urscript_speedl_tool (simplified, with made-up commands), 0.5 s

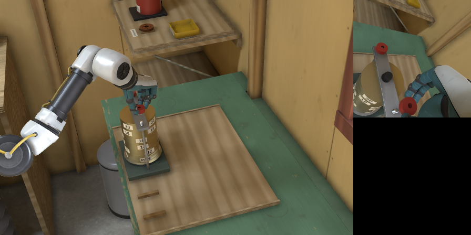R -158 749 1061, 0 100 0, 46 0 89, 22, tips 14 27 124, 24 64 125, 6 63 125, -10 43 56, -22 41 51. Base. Camera 1820, -4 60 80, 100 7 0

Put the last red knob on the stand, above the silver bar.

speedl(in_tool([0.000, 0.001, 0.021, 0.01, 0.00, -0.09]), a=5)
rq_move(235)
set_thumb([0.000, 0.000, 0.000])
set_index([0.000, 0.000, 0.000])
set_middle([0.000, 0.000, 0.000])
set_ring([0.000, 0.000, 0.000])
set_little([0.000, 0.000, 0.000])
set_base([0.000, 0.000, 0.000])
